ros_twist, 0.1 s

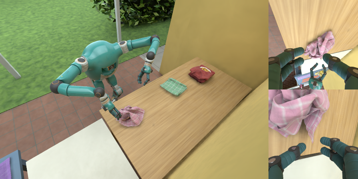R 651 -243 904, 56 15 -81, 80 15 58, 28, tips 0 -23 145, 12 22 146, -12 22 146. L 549 95 971, 29 -58 -76, 94 4 33, 37, tips 0 28 146, 12 -26 147, -12 -26 147. Base. Camera 1075 -445 1763, -49 42 -76, 63 77 2

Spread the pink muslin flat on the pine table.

right_twist: {linear: {x: 0.022, y: 0.006, z: -0.029}, angular: {x: 0.00, y: 0.00, z: 0.00}}
right_gripper: {position: 0.029}
right_thumb: {thumb_x: 0.000, thumb_y: 0.000, thumb_z: 0.000}
right_index: {index_x: 0.000, index_y: 0.000, index_z: 0.000}
right_middle: {middle_x: 0.000, middle_y: 0.000, middle_z: 0.000}
left_twist: {linear: {x: 0.000, y: 0.000, z: 0.000}, angular: {x: 0.00, y: 0.00, z: 0.00}}
left_gripper: {position: 0.037}
left_thumb: {thumb_x: 0.000, thumb_y: 0.000, thumb_z: 0.000}
left_index: {index_x: 0.000, index_y: 0.000, index_z: 0.000}
left_middle: {middle_x: 0.000, middle_y: 0.000, middle_z: 0.000}
cmd_vel: {linear: {x: 0.000, y: 0.000}, angular: {z: 0.00}}
